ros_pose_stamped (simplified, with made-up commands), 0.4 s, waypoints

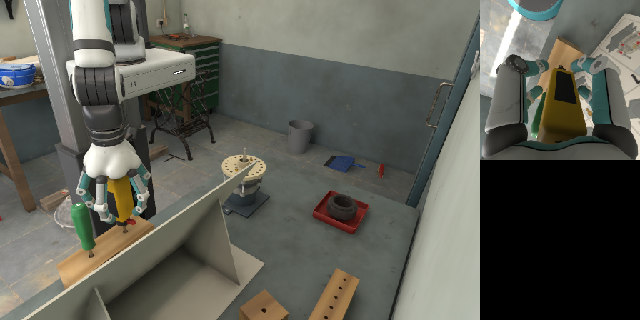R 370 -277 999, -1 -1 -100, 90 -43 -1, 68, tips 0 -42 147, 39 -13 146, 25 34 146, -24 34 146, -39 -13 146. Base. Camera 852 -571 1408, -46 73 -50, 83 55 4
pose: {position: {x: 0.3705, y: -0.2771, z: 0.9987}, orientation: {x: 0.847, y: 0.532, z: -0.006, w: 0.001}}
gripper: {position: 0.0680}
thumb: {thumb_x: 0.0000, thumb_y: -0.0421, thumb_z: 0.1466}
index: {index_x: 0.0393, index_y: -0.0129, index_z: 0.1463}
middle: {middle_x: 0.0247, middle_y: 0.0338, middle_z: 0.1464}
ring: {ring_x: -0.0245, ring_y: 0.0341, ring_z: 0.1462}
little: {little_x: -0.0394, little_y: -0.0127, little_z: 0.1464}
base: {forward: 0.0000, left: 0.0000, turn_left: 0.000}

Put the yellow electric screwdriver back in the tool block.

pose: {position: {x: 0.3706, y: -0.2773, z: 1.0114}, orientation: {x: 0.847, y: 0.532, z: -0.006, w: 0.001}}
gripper: {position: 0.0681}
thumb: {thumb_x: 0.0000, thumb_y: -0.0425, thumb_z: 0.1466}
index: {index_x: 0.0400, index_y: -0.0129, index_z: 0.1461}
middle: {middle_x: 0.0245, middle_y: 0.0341, middle_z: 0.1467}
ring: {ring_x: -0.0249, ring_y: 0.0346, ring_z: 0.1457}
little: {little_x: -0.0404, little_y: -0.0128, little_z: 0.1462}
base: {forward: 0.0000, left: 0.0001, turn_left: 0.000}
